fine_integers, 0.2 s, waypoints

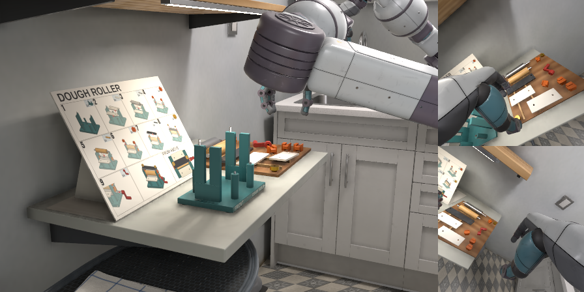R 600 -348 1191, 0 0 -100, 100 0 0, 45, tips 22 11 153, 21 97 154, 8 54 93. L 634 -17 1052, -1 1 -100, -100 0 1, 74, tips 22 -11 153, 30 -105 155, 6 -105 154. Base. Camera 235 1229 1249, 43 -87 -23, -90 -44 0
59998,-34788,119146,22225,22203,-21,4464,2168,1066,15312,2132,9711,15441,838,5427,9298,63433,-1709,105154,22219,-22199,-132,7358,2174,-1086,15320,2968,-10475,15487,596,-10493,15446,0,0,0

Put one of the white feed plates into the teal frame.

60004,-34793,119136,22229,22213,-2,2088,2165,2772,15314,2312,7937,15443,872,5430,9377,65666,-9623,97266,22214,-22212,3,6527,2177,-1620,15322,2967,-9872,15491,598,-9843,15447,33,17,2
